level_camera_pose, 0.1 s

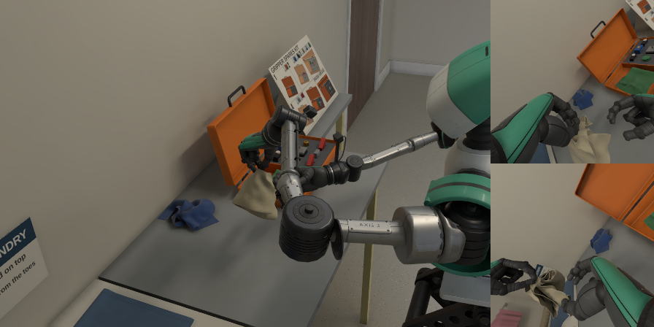R 54 836 1276, -62 -14 -77, -78 25 58, 34, tips 15 22 124, 24 71 125, 6 71 125, -10 40 66, -21 39 59. L -10 753 1232, -6 100 6, 70 9 -71, 0, tips 16 -44 122, 23 -53 124, 6 -56 124, -10 -43 56, -22 -42 51. Base. Camera 1838, -3 51 86, 100 6 0
R513709569438486423422525558034t500500500i500500500m500500500r500500500l500500500 L497688558494600506570509429000t500500500i500500500m500500500r500500500l500500500 B500500500

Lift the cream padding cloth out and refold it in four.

R513709568438486423422525558034 Lt500490496i499504499m500507497
